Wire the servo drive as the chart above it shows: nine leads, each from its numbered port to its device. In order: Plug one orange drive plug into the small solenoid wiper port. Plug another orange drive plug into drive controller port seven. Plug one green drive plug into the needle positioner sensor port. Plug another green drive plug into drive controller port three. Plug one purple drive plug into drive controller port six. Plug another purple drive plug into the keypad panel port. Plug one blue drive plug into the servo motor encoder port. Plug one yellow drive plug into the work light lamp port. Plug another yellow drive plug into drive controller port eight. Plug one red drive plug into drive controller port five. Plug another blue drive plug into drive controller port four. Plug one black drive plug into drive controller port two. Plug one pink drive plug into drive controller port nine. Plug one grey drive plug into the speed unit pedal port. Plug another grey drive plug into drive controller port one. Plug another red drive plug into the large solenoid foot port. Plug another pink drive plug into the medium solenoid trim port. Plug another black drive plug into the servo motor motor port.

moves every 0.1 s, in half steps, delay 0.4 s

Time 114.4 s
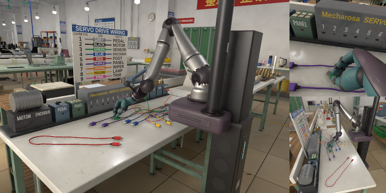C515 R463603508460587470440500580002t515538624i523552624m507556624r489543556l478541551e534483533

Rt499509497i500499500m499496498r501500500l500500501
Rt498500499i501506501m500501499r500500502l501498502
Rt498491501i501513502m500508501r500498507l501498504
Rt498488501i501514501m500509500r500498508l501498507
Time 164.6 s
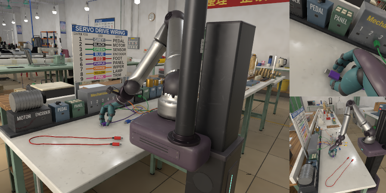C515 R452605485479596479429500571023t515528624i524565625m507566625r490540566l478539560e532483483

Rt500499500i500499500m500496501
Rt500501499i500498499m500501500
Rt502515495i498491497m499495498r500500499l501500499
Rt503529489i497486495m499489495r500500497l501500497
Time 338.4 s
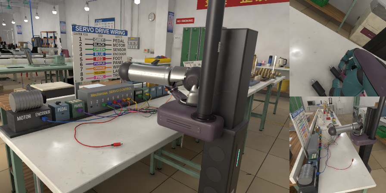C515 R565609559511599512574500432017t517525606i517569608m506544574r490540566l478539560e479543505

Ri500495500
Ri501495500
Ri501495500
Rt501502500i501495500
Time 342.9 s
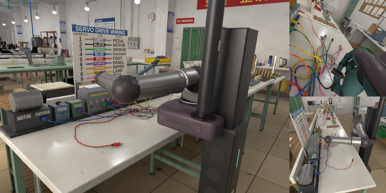C515 R480589521523592532585466540003t518534606i518557608m506546562r490543555l478542550e486547412

R457530478503480497500t501506497i501492495
hold
hold
hold
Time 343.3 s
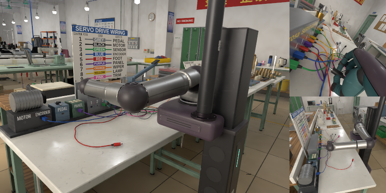C515 R460592512519589542569458559003t518534606i519557608m506546562r490543555l478542550e492551406

R503498499499500502500
hold
R488502513498496499500
R467508534493488495500
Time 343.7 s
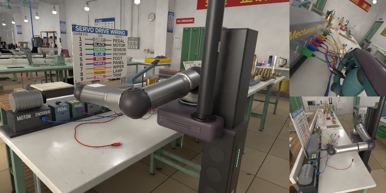C515 R455596509516588545563456564003t518534606i518557608m506546562r490543555l478542550e494555404

R446512554491480490500
R433514566489476489500
R436512563491478490500
R450508549t501508497i502490495e465506551
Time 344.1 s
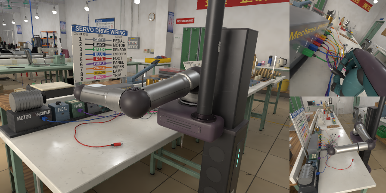C515 R452596511516588544561456566003t518534606i518557608m506546562r490543555l478542550e492554406

R468504532499492497500t501510496i502489494
R479500520t501509496i502490494
R488498513t501506497i502492495
R490498509
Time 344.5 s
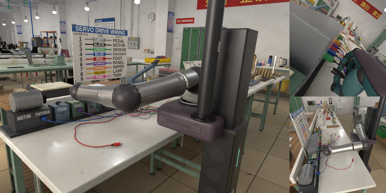C515 R443598519516590541551457574003t518534606i518557608m506546562r490543555l478542550e486553413

R494498509
Rt501507497i501491495
Rt501509496i501489494
Rt502510495i502488493
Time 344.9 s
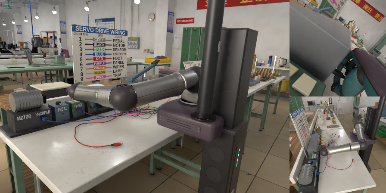C515 R439599523516590542549456575003t518534606i519557608m506546562r490543555l478542550e483554418

Rt503512494i503487492
Rt503514493i503485491
Rt503518490i504482488
Rt504520488i505480485
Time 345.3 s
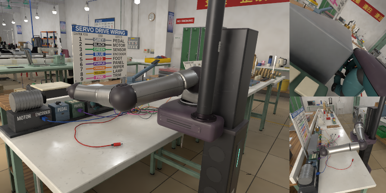C515 R439599524516590542549456575003t517534606i518557608m506546562r490543555l478542550e483554419

Rt504521488i505479485
hold
R497500501499502502500
R495498502503510503500
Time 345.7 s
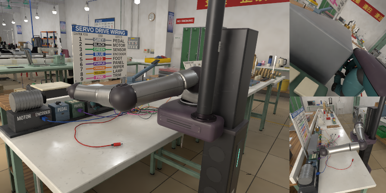C515 R439599524516589542549456575002t517535605i519557607m506546562r490543555l478542550e483554419

R492498503506518507500
R490498504508522507500
R489498506505520509500
R488498508504516506500
R487498510504512506500
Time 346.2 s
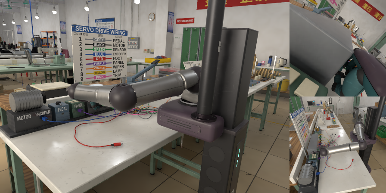C515 R439599524516590542551456574001t517535605i519557607m506546562r490543555l478542550e482554419

R486500509503508503500
R485500511
R485500511
hold
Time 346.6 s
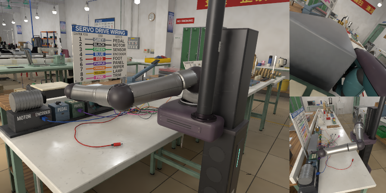C515 R438598524517589543561456566001t515535605i519557607m506546562r490543555l478542550e480555424

hold
hold
hold
R494502504498496499500
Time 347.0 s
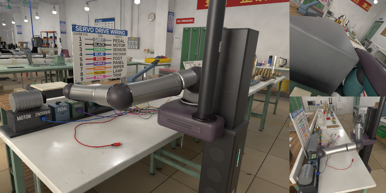C515 R437598524517588544564456563000t513536605i518557607m506546562r490543555l478542550e479556426

R500504500497494497500
R501506498495490496500
R503506499495490496500
R497504501498498499500t507520488
R492502503501506503500
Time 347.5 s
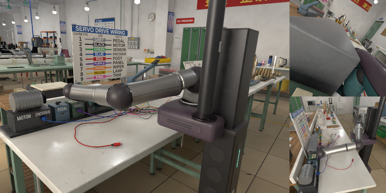C515 R437598525517588544564456564000t513536605i518557607m506546562r490543555l478542550e479556425

R489502506503508503500
R487502510
hold
R491502507
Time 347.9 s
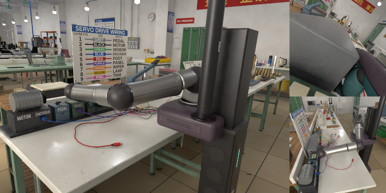C515 R437599525517589543562457565001t514536605i518557607m506546562r490543555l478542550e479555425

hold
hold
hold
R497500501499496497500
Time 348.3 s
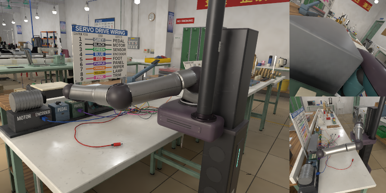C515 R436599525517588544564457563001t514536605i518557607m506546562r490543555l478542550e479556426

R502498501497492497500
R504498500496490494500
R505498498496488494500
R505498498
R505498498t504520488
hold
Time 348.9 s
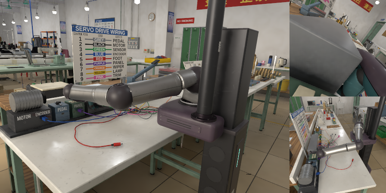C515 R436599525516589543562456566001t515536605i518557607m506546562r490543555l478542550e479555425

hold
hold
hold
R502498501
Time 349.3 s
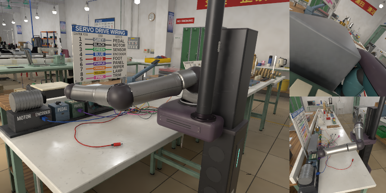C515 R437599525516589543559456568001t516535605i518557607m506546562r490543555l478542550e480555423

Rt503516491i504483489
Rt501506497i501493497
R502498501t500499500i500501500
Rt500496501i500502500
Rt500495501i500504499
Rt501493500i499507499m500499505r500498504l501498504
Rt502496500m500499506r500499503l500499503
R502498501t502499500i499503500m500500506r500498507l501498505
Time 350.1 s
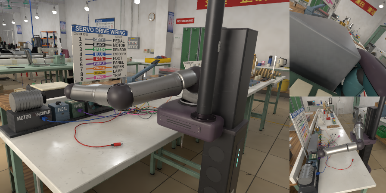C515 R436599525517589543558456568003t515534606i518559608m506546562r490543555l478542550e480555424

R502496501m500500506r500499504l500499503
R505478498499500502500m500499505
R511460494496500505500i500499500m500499504r500500502l500500502e507478483
R522452487491500518500r500500502e513460468
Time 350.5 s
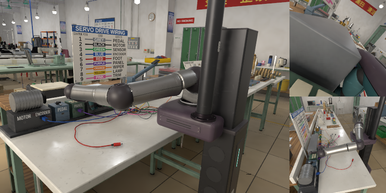C515 R437599525517589543558456568013t516528606i517566607m506544567r490542559l478541553e480555424

R532456480482500534500r500500502e524438451
R542462476476498549500r500500502l501500502e535414439
R547466474473496558500r500500502e542400437
R545474475474494554500e543406446
